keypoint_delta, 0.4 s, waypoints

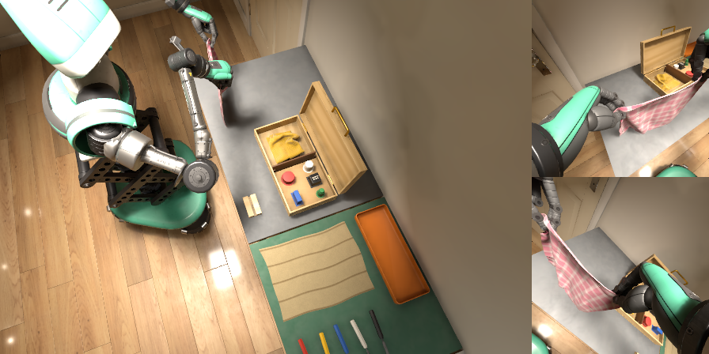R -146 959 729, 1 100 -1, 86 -1 52, 0, tips 15 39 124, 24 47 125, 6 45 124, -10 43 56, -22 42 51. L -212 982 929, 9 86 -50, -98 0 -18, 0, tips 18 -54 122, 25 -63 125, 7 -56 123, -10 -43 56, -22 -42 51. Base. Camera 1230, 0 93 38, 100 0 0

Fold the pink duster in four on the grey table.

R500499500t505535482i494484492m498485490r500500500l500500500 L500500500t502474484i496518494m499512494r500500501l501501501 B500500500
